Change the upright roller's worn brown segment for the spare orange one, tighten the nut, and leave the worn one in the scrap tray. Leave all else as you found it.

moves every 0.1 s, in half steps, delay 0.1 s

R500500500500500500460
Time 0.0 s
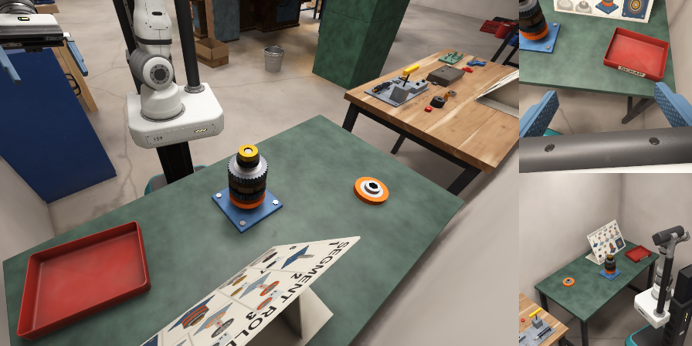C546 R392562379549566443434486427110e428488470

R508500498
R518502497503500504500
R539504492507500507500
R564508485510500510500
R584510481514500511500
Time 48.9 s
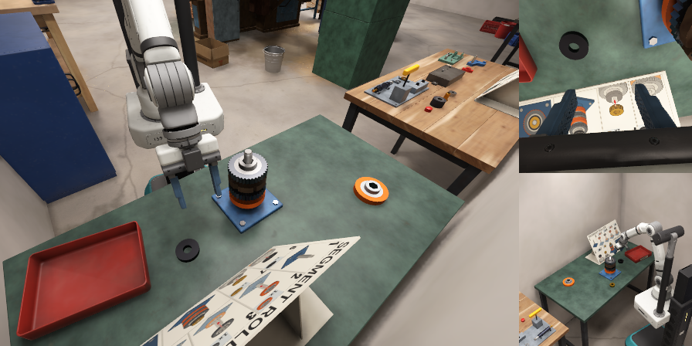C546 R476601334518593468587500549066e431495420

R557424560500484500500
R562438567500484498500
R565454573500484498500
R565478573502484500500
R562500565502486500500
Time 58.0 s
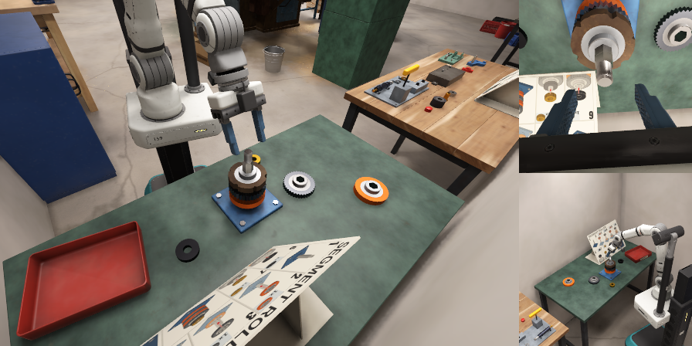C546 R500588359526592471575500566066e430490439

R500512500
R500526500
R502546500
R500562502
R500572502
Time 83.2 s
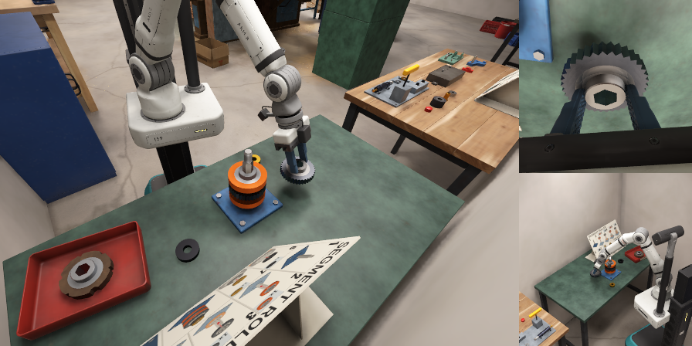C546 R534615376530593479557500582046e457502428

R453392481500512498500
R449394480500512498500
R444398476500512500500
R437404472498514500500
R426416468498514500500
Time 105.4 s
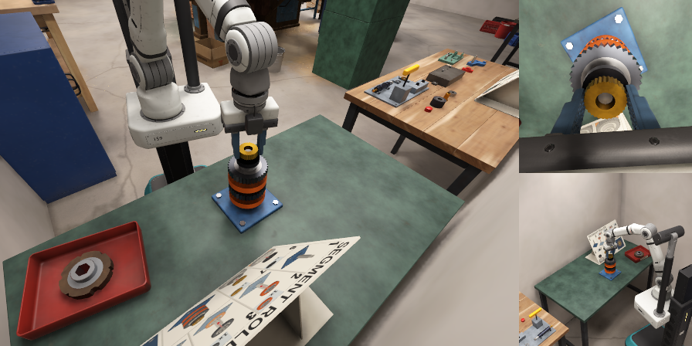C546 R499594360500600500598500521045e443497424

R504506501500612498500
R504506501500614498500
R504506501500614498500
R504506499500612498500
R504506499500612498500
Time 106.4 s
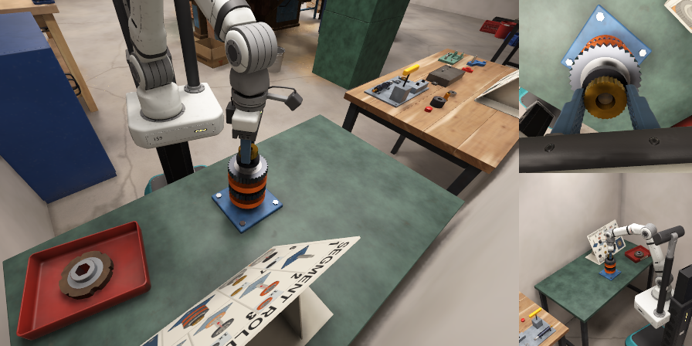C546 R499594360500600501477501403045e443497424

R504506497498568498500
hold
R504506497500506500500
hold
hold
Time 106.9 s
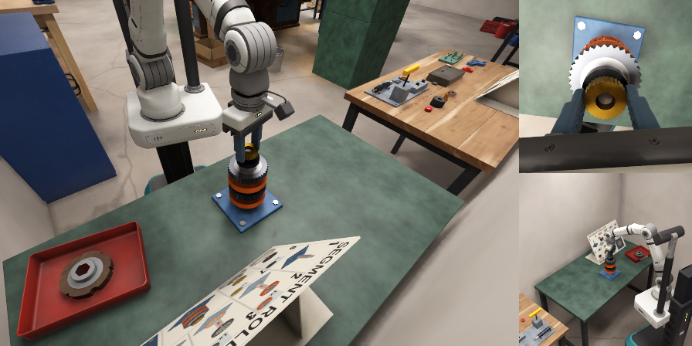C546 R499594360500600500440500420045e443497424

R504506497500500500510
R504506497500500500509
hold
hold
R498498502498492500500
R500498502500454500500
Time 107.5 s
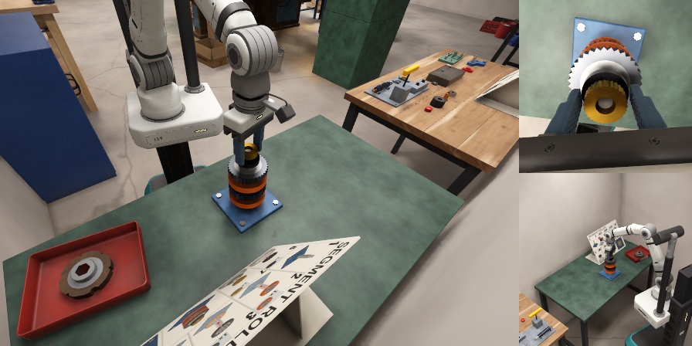C546 R499595360500600501440500420054e443497423

R500498500500412500500
R500498500500390500500
R500498500500384500500
R500498500500384500500
R500498500500386500500
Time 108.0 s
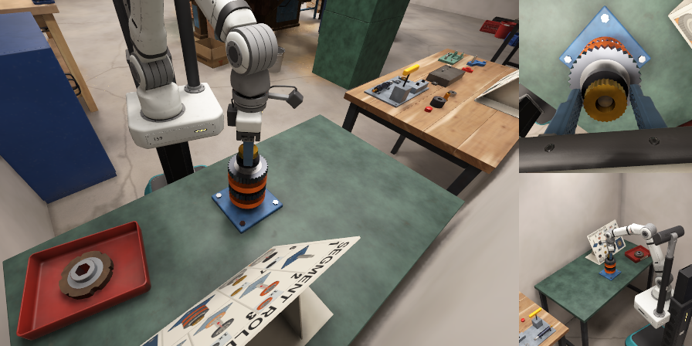C546 R499595360500600500510500401054e443497424

R500498500500386500500
R500498502500384502500
R500498500500384502500
R500498500500384500500
R498500500500386500500
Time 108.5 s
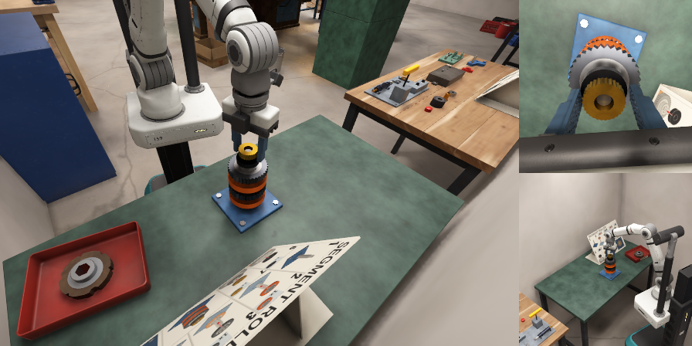C546 R500594360500600500591500459054e443497424

R498500500500386500500
R500500500500384500500
R500500500500384500500
R500500500500386502500
R500500500500386502500
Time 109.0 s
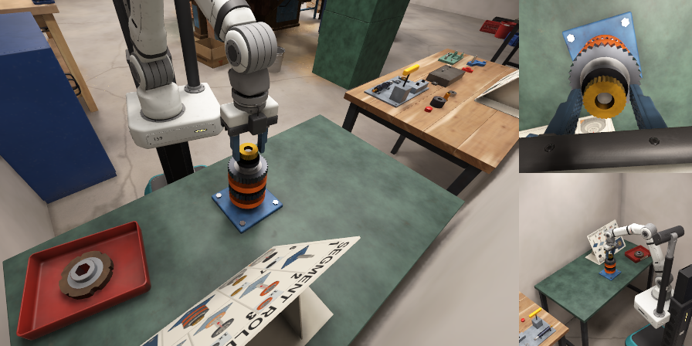C546 R499594360501600500581499558054e442497424

R500500500500384500500
R500498500500384500500
R500498500500384500500
R500500502500384500500
R500500500500386500500
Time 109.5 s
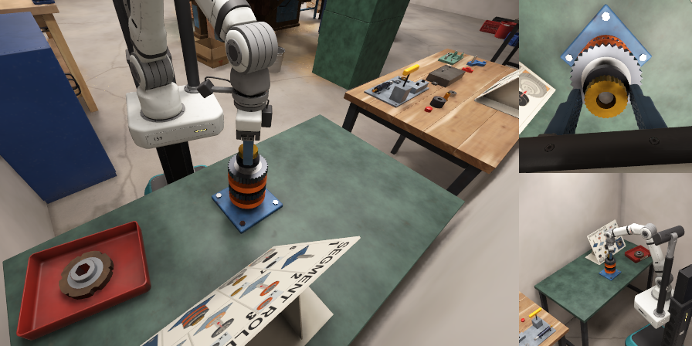C546 R499594360500600500490500600054e443497424

R500500500498386500500
R500500500498384500500
R500500500500384500500
R500500500500386500500
R500500500500386502500
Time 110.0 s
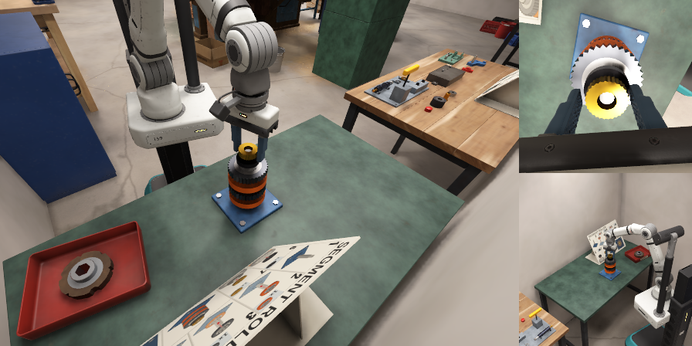C546 R499594360500600500409500541054e443497424

R500498502500384502500
R500500500500392500500
R498500500500432500500
R498500500500474500500
hold
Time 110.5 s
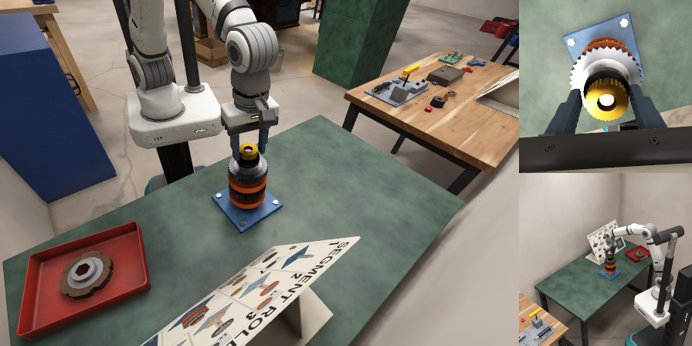C546 R499594360500600500412500453054e443497424

R500500500500500500460
R500500500500500500460
R500498500500500500460
R500498500500500500460
R502498502500500500460
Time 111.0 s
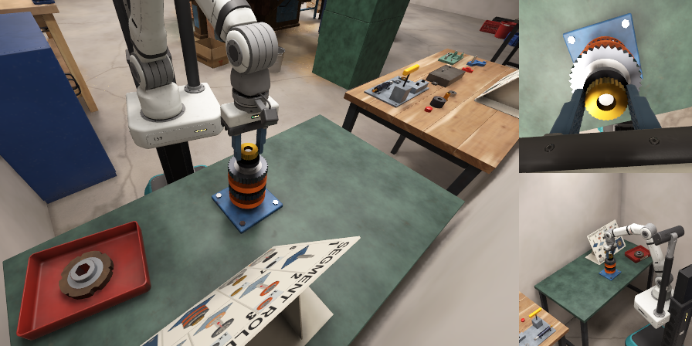C546 R499594360500600500413500451045e443497424

R502498502500500498490
R502498502500508498490
R502500502500548500490
R502500502500590500500
R502500502500612498500
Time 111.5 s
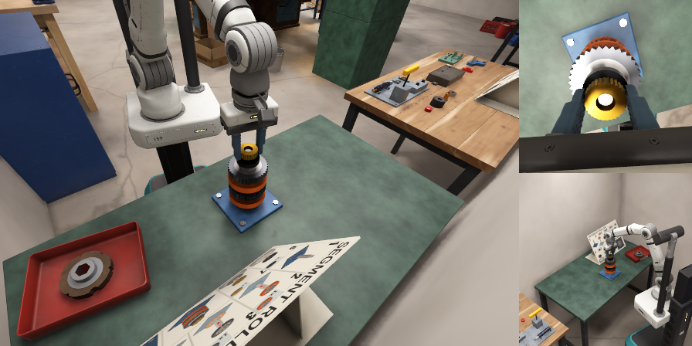C546 R499594360500600500407500463044e443497424

R502500502500616498500
R502500502500616498500
R504500501500616498500
R504500501500618498500
R504500501500618498500
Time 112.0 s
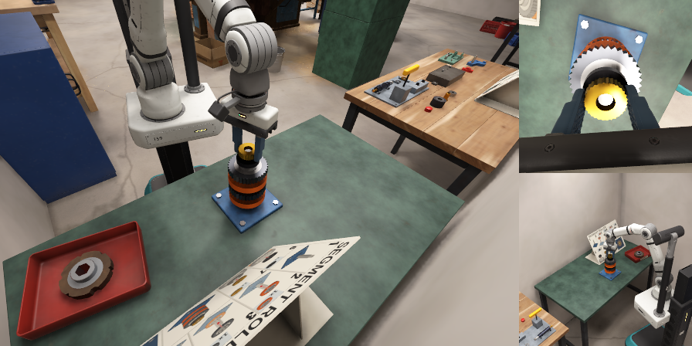C546 R499594360500600500420500560044e443497424

R504500501500616498500
R504500499500616498500
R504500499500618498500
R504500499498618498500
R504500499498618498500
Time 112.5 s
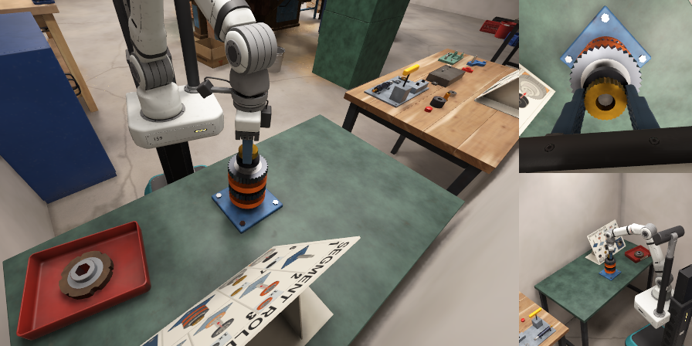C546 R499594360500600501512499599044e443497424

R504500499500616498500
R504500499500616500500
R504500499500618500500
R504500499500618498500
R504500499498616498500
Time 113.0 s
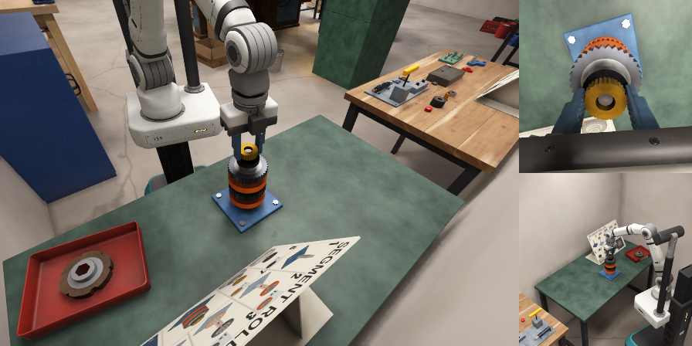C546 R499594360500600501592500539044e443497424

R504500497498616498500
R504500497500618498500
R502500500500618498500
R502500500500616498500
R502500500500616498500
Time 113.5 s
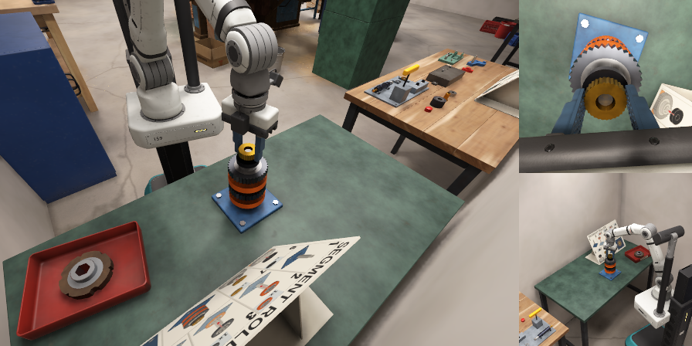C546 R499594360500600500580501440044e443497424

R502500500498616498500
R502500500498616498500
R502500500498616498500
R502500500498616500500
R502500500500608500500
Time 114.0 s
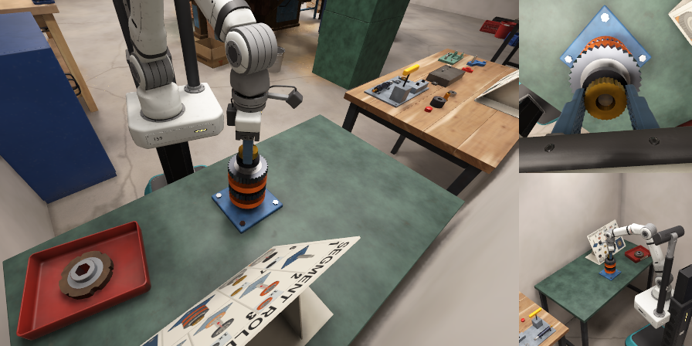C546 R499594360500600500488500401044e443497424

R502500500500568500500
R502500500498526500500
hold
hold
R502500500498500500510
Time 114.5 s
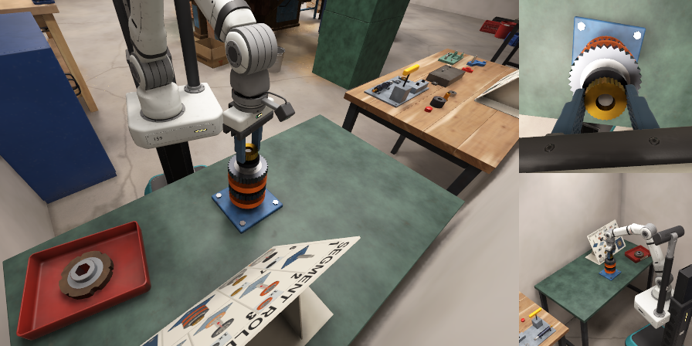C546 R499594360500600501440500420044e443497424

hold
hold
hold
R498498500500492500500
R500498500500454500500
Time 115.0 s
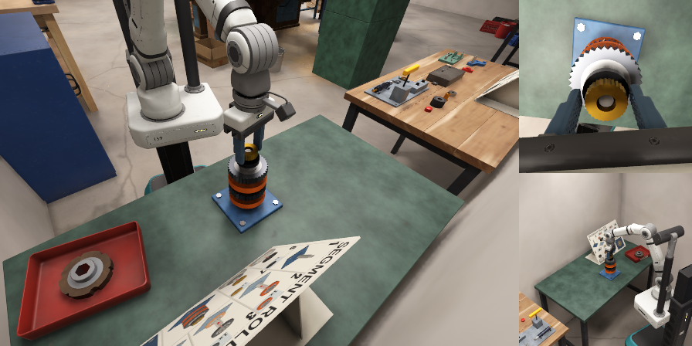C546 R499595360500600500441500420054e443497424

R500500500500410500500
R500500500500388500500
R500500500500386500500
R500500500500386500500
R500500500500384500500
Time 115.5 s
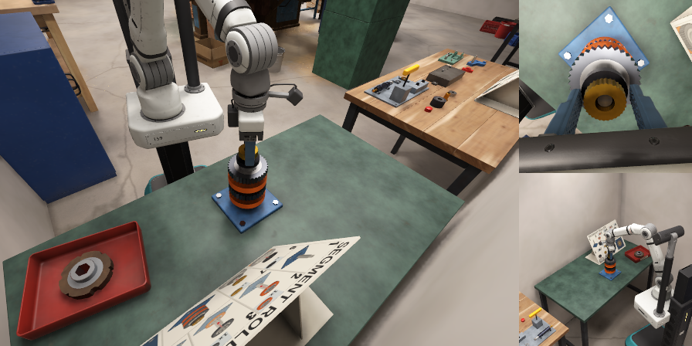C546 R499594360500600500520500402054e443497424

R500500500500384502500
R498500500500384502500
R500500500500386500500
R500498500500386500500
R500498500500384500500
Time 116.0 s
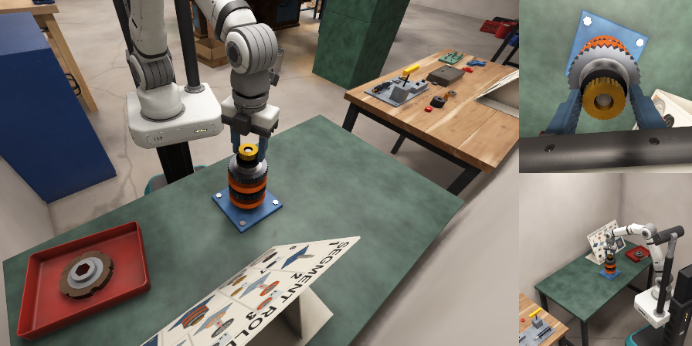C546 R499595360500600500595500468054e443497424

R500500502500384502500
R500500500500386502500
R500500500500386500500
R500500500500384500500
R498500500500384500500
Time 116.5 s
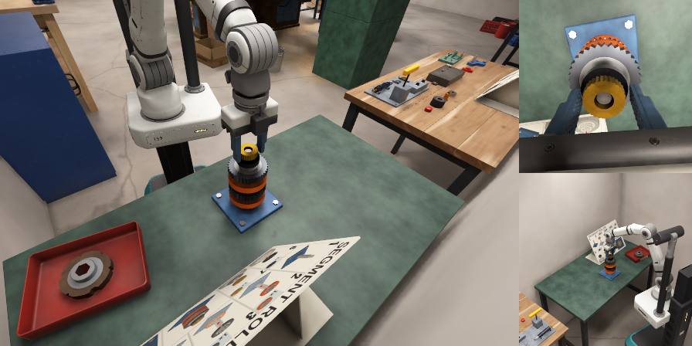C546 R499595360500600500575500566054e443497424

R500500500500384500500
R500500500500386500500
R500498500500386502500
R500498500500384502500
R500500500500384500500
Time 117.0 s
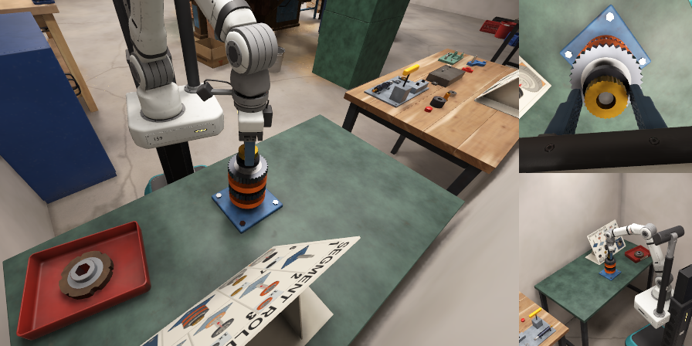C546 R499594360500600500480500598054e443497424

R500500500500384500500
R500500502500384500500
R500500502500386500500
R500500500500386500500
R498498500500384500500
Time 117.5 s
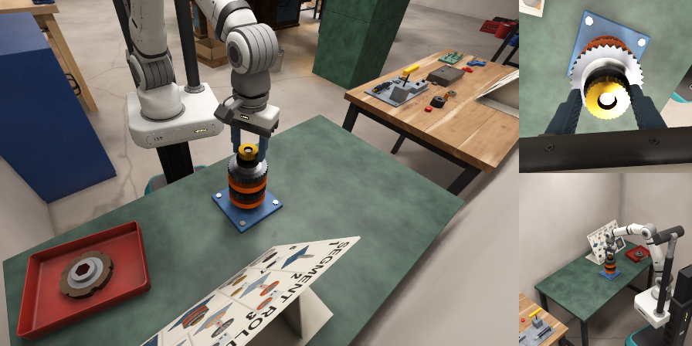C546 R499595360500600500405500532054e443497424

R500500500500384500500
R500500500500392500500
R500500500500432500500
R500498500500474500500
hold
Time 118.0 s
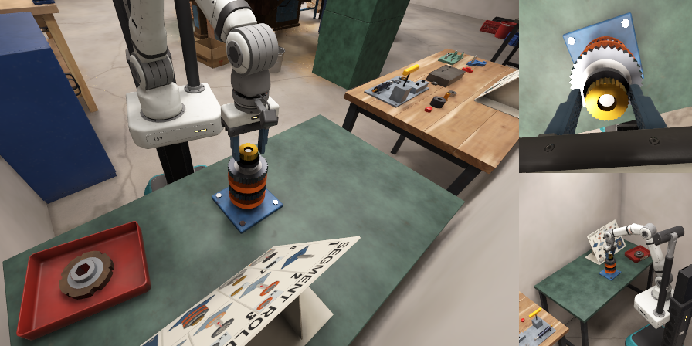C546 R499595360500600500412500452054e443497424

R500500500500500500460
R500500500500500500460
R500500500500500500460
R500500502500500498460
R502500502500508500490
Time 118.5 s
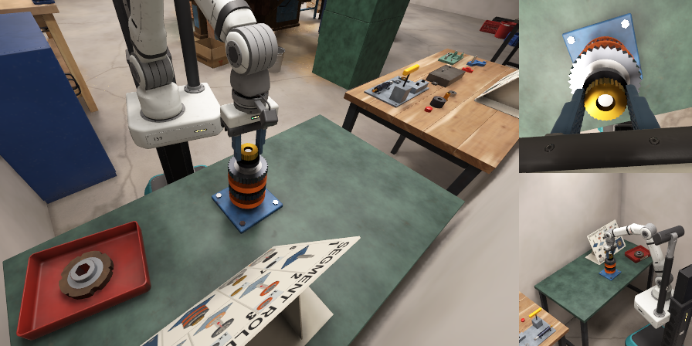C546 R499594360500600500413500451045e443497424

R502500502500548500490
R502500502500590498490
R502500502500612498500
R502500502500616500500
R502500502500616498500
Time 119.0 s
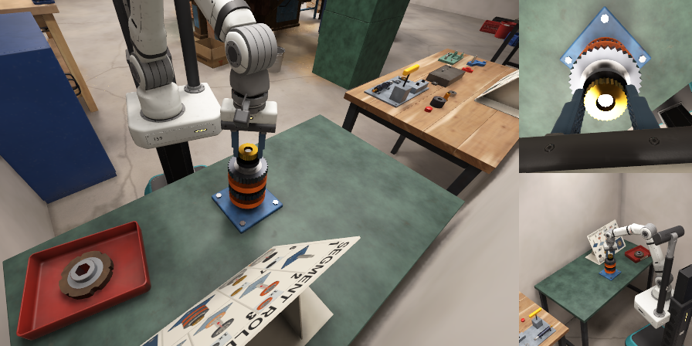C546 R499595360500600500401500512045e443497424

R504500501500616498500
R504500501500618498500
R504500501500618498500
R504500501500616498500
R504500501500616498500
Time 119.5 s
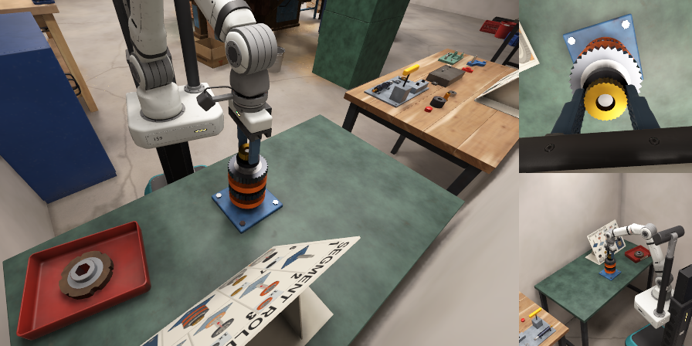C546 R499595360499600500461500592045e443497424

R504500499500618498500
R504500499500618498500
R502500500500616498500
R502500500500616498500
R502500500498618498500
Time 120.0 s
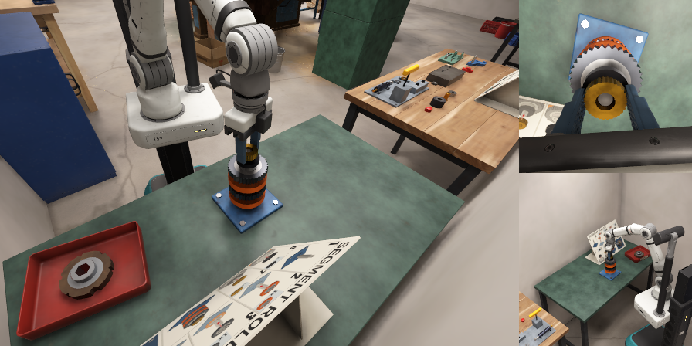C546 R499595360500600501560500580044e443497424

R502500500498618498500
R502500500498616498500
R502500500498616498500
R502500500500616500500
R502500500500616500500
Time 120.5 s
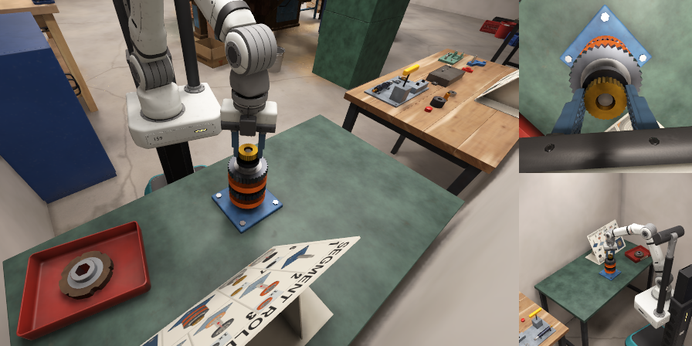C546 R499595360500600500599500488044e443497424

R502500500500616500500
R502500500500616500500
R504500499500616500500
R504500499498616500500
R504500499498616500500
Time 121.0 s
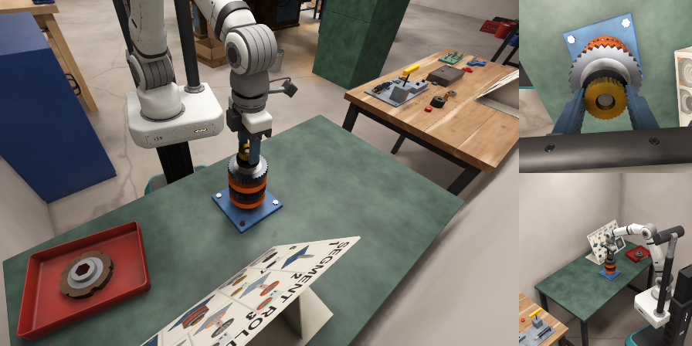C546 R499595360500600501539501408044e443497424

R504500499500616498500
R504500499498616498500
R504500499498608498500
R504500499498570498500
hold
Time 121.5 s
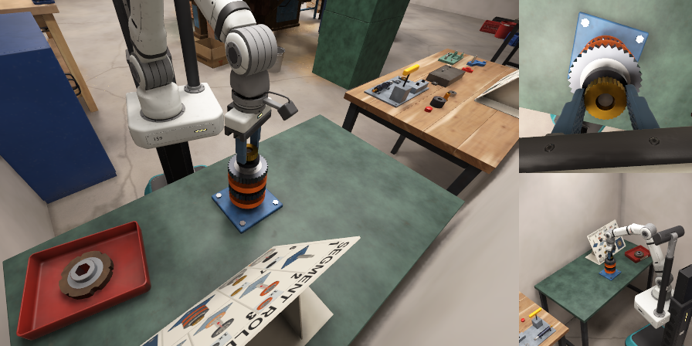C546 R499595360500600501445500417044e443497424

hold
hold
R504500499498500498510
hold
hold
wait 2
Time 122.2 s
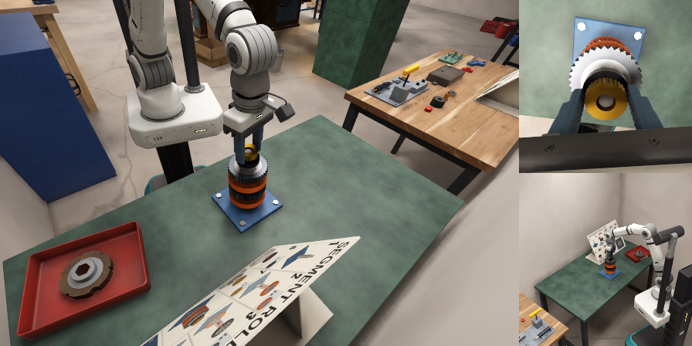C546 R499595360500600500440500420054e443497424

R498498500500500500500
R498498500500476500500
R500500500500430500500
R500500500500398500500
R500500500500386502500
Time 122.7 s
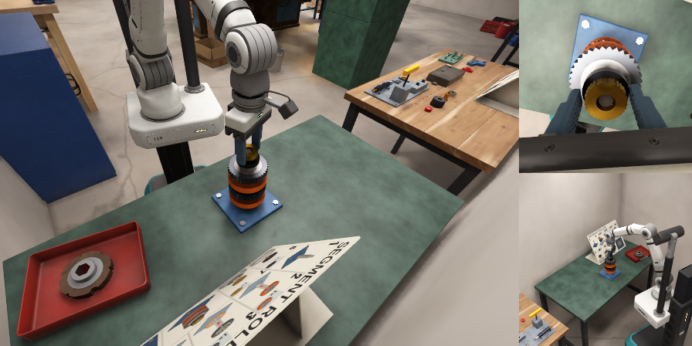C546 R499595360500600500460500409054e443497424

R500500500500384502500
R500500500500384500500
R500500500500386500500
R498498500500386500500
R500500500500384500500
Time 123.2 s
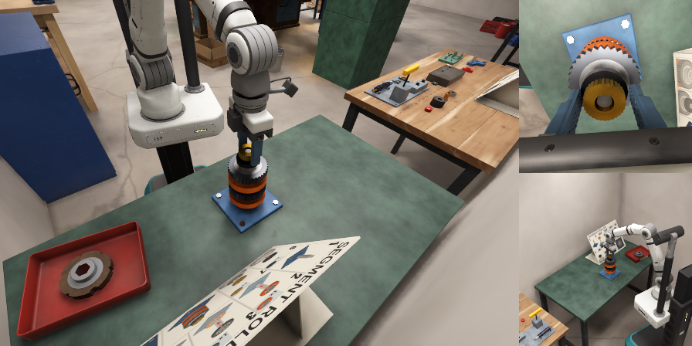C546 R499595360500600500558500419054e443497424

R500500500500384500500
R500500500500386500500
R500498500500386502500
R500500500500384502500
R500500500500384500500
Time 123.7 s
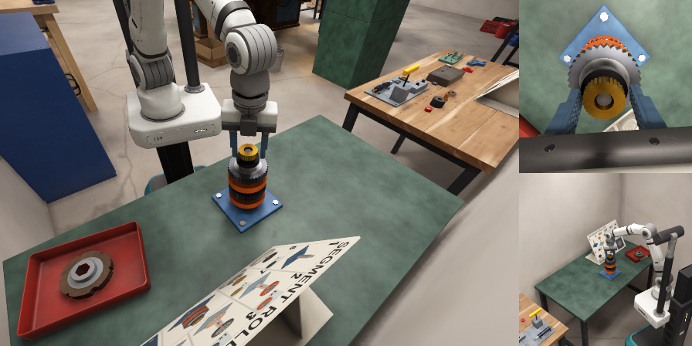C546 R499595360500600500600500509054e443497424

R500500500500386500500
R500498500500386500500
R500500500500384500500
R500500500500384500500
R498500500500384500500
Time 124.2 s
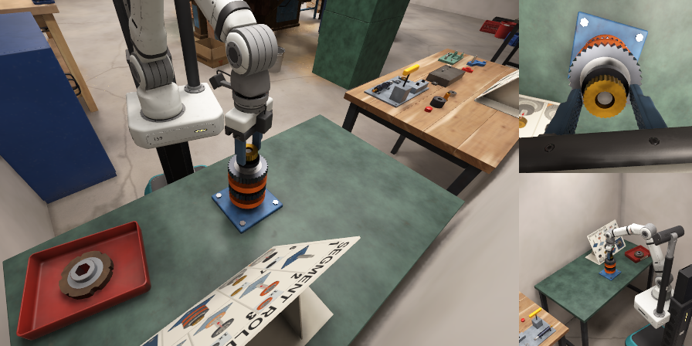C546 R499595360500600500542500591054e443497424

R500500502498386502500
R500500500498386502500
R500498500500384500500
R500498500500384500500
R500500500500386500500
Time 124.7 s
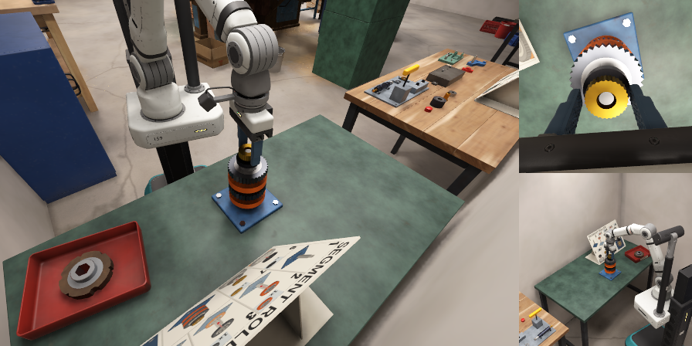C546 R499595360500600500442500582054e443497424

R500500502500386500500
R500500500500384500500
R500500500500384500500
R500500500500384500500
R500500500500410500500
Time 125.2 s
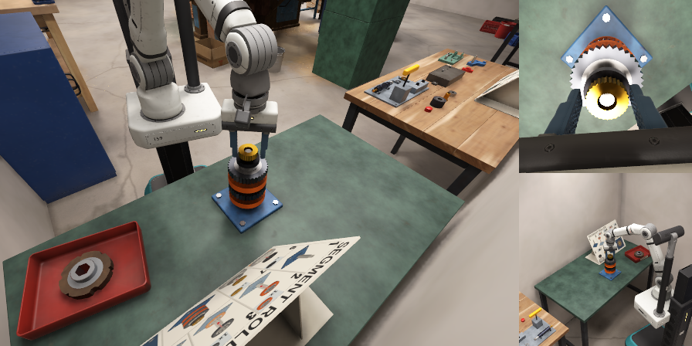C546 R499595360500600500400500491054e443497424

R498498500500454500500
hold
R500500500
R500500500500502500460
R500500500500502500460
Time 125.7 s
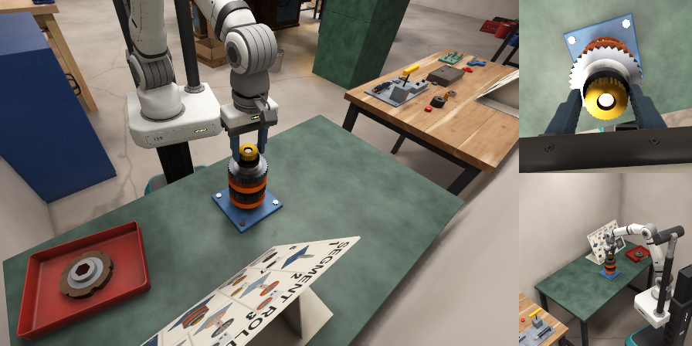C546 R499595360500600500413500451054e443497424

R500500500500500500460
R500500500500500500460
R502500502500500500490
R502500502500500500490
R502500502500524500490
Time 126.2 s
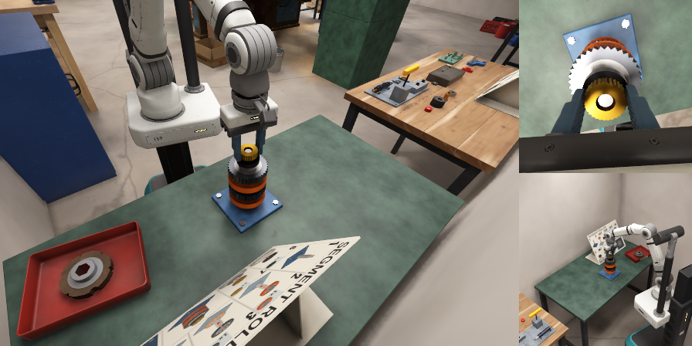C546 R499595360500600500412500452045e443497424

R502500502500570500500
R502500502500604500500
R502500502500614500500
R502500502500616500500
R502500502500618500500
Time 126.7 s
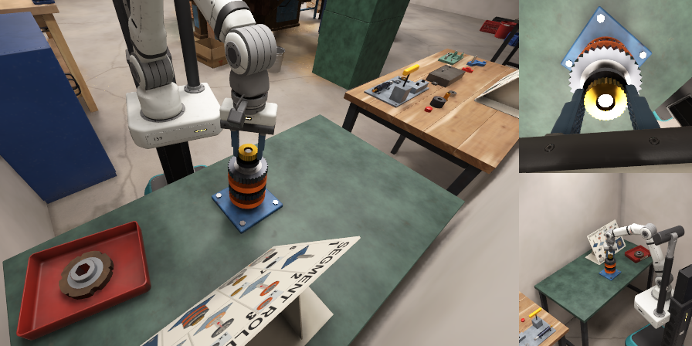C546 R499595360500600500403500522045e443497424

R504500501500618500500
R504500501500616500500
R504500501500616500500
R504500501500616498500
R504500501500618498500
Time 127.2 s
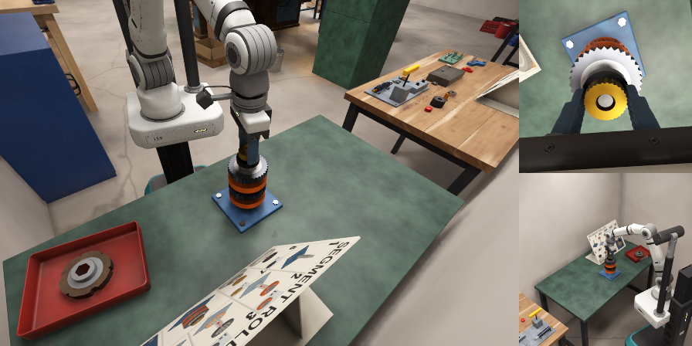C546 R499595360500600500471500596045e443497424

R504500499500618498500
R504500499500616498500
R504500499498616498500
R504500499498618498500
R504500499498618498500
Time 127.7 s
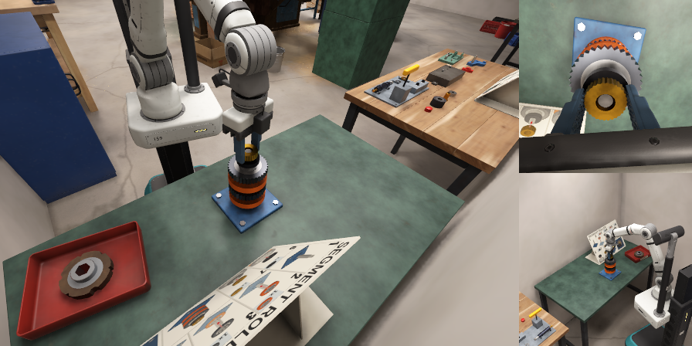C546 R499595360500600501568500573045e443497424

R504500497500616500500
R504500497500616500500
R504500497498618500500
R504500497498618498500
R504500497498616498500
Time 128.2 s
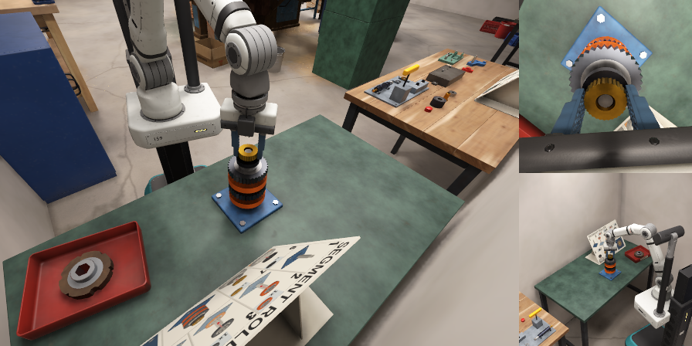C546 R499595360500600501597500478045e443497424

R502500498498616498500
R502500498500618498500
R502500498500618498500
R502500498500616498500
R502500498498616500500
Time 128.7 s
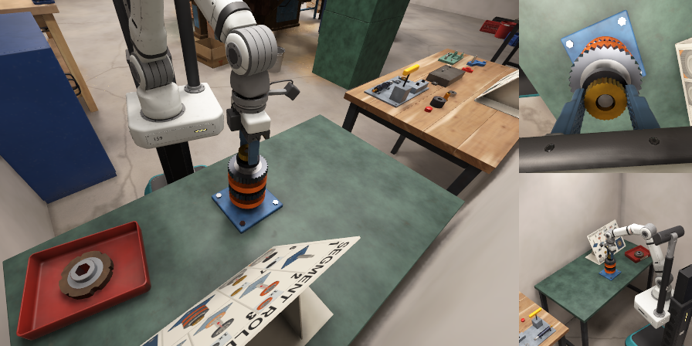C546 R499595360500600501529501404045e443497424

R502500500498616500500
R502500500498614498500
R502500500498590498500
R502500500500546500500
R502500500500514500500
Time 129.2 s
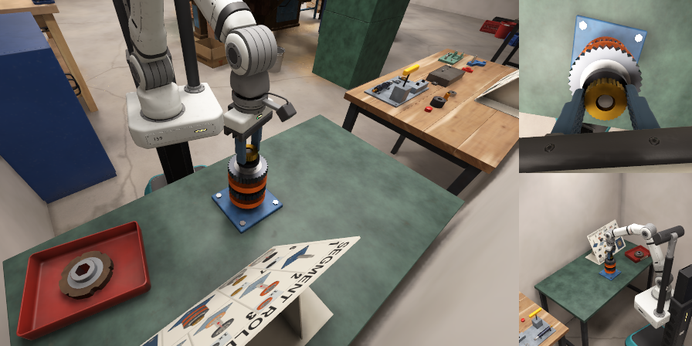C546 R499595360500600500442500419045e443497424

hold
hold
R502500500500498500510
hold
hold
hold
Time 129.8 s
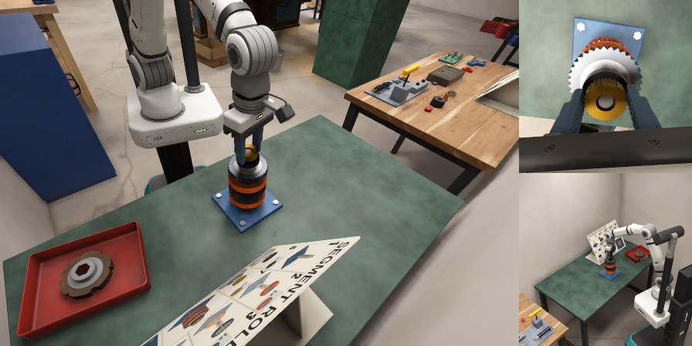C546 R499595360500600501440500420051e443497423

R498498502500474498500
R498498500500432500500
R500500500498398500500
R500500500500386500500
R500500502500386500500
